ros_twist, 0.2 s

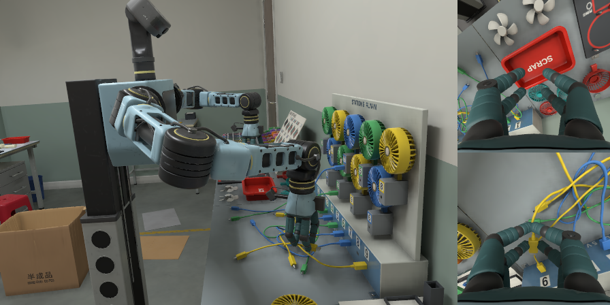R 454 -276 878, -1 0 -100, 50 87 -1, 0, tips 18 -8 127, 19 2 125, -19 12 129, -19 -14 129. L 377 320 964, 0 0 -100, 48 88 0, 26, tips 18 21 131, 19 -21 131, -19 -21 131, -19 21 131. Base. Camera 304 -1063 1288, -2 98 -22, 100 0 -7

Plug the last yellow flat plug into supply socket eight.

right_twist: {linear: {x: 0.119, y: 0.016, z: -0.031}, angular: {x: 0.01, y: 0.00, z: 1.19}}
right_gripper: {position: 0.000}
right_thumb: {thumb_x: 0.000, thumb_y: 0.000, thumb_z: 0.000}
right_index: {index_x: 0.000, index_y: 0.000, index_z: 0.000}
right_middle: {middle_x: 0.000, middle_y: 0.000, middle_z: 0.000}
right_ring: {ring_x: 0.000, ring_y: 0.000, ring_z: 0.000}
left_twist: {linear: {x: 0.000, y: 0.000, z: 0.000}, angular: {x: 0.00, y: 0.00, z: 0.00}}
left_gripper: {position: 0.026}
left_thumb: {thumb_x: 0.000, thumb_y: 0.000, thumb_z: 0.000}
left_index: {index_x: 0.000, index_y: 0.000, index_z: 0.000}
left_middle: {middle_x: 0.000, middle_y: 0.000, middle_z: 0.000}
left_ring: {ring_x: 0.000, ring_y: 0.000, ring_z: 0.000}
cmd_vel: {linear: {x: 0.000, y: 0.000}, angular: {z: 0.00}}
